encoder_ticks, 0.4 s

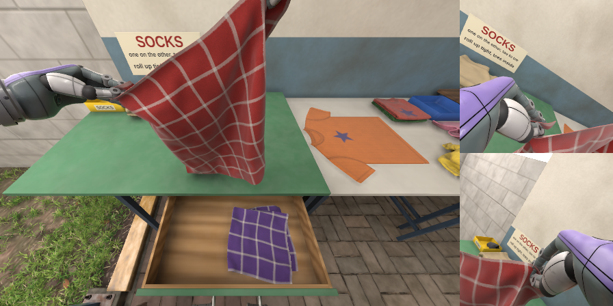R joints 119 44 -42 120 76 -80 41, 479 -62 1267, 34 33 -88, 74 48 47, 0, tips 16 48 121, 23 56 125, 4 54 125, -13 49 122. L joints 32 60 21 133 88 -53 72, 452 194 1141, 18 -92 -34, -98 -19 0, 0, tips 15 -43 124, 22 -52 126, 4 -47 126, -13 -47 122. Torso joints 403. Base. Head 0 48. Camera 174 0 1281, 67 0 -74, 0 -100 0
3404,2552,1573,3411,2909,1141,2513,0,16,48,121,23,56,125,4,54,125,-13,49,122,2416,2732,2285,3556,3052,1440,2870,0,15,-43,124,22,-52,126,4,-47,126,-13,-47,122,403,0,0,2048,2047,2594

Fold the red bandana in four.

3428,2522,1564,3362,2906,1134,2496,0,18,66,112,20,40,118,5,48,122,-13,49,122,2408,2704,2198,3601,2884,1483,2965,0,21,-81,102,18,-26,113,6,-35,118,-12,-48,122,403,0,0,2048,2047,2592
